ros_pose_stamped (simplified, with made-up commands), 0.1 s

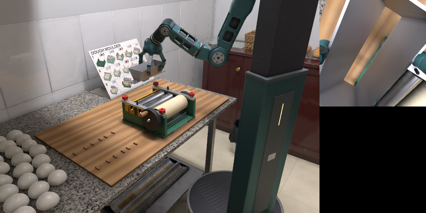R 384 312 218, 14 6 -99, -91 -39 -16, 95, tips 0 -73 151, 41 24 152, -40 23 152. Base. Camera -781 876 644, 79 -42 -44, -47 -88 -1
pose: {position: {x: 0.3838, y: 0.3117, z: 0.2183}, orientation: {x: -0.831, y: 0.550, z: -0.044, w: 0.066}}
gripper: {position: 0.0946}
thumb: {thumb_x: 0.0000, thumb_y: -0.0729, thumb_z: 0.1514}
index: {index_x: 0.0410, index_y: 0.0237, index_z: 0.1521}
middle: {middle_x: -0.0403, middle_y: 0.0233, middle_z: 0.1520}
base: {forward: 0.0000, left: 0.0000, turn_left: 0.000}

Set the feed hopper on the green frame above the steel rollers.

pose: {position: {x: 0.3411, y: 0.3304, z: 0.2342}, orientation: {x: -0.830, y: 0.552, z: -0.043, w: 0.065}}
gripper: {position: 0.0803}
thumb: {thumb_x: 0.0000, thumb_y: -0.0578, thumb_z: 0.1534}
index: {index_x: 0.0380, index_y: 0.0227, index_z: 0.1521}
middle: {middle_x: -0.0373, middle_y: 0.0223, middle_z: 0.1520}
base: {forward: 0.0003, left: 0.0000, turn_left: 0.000}
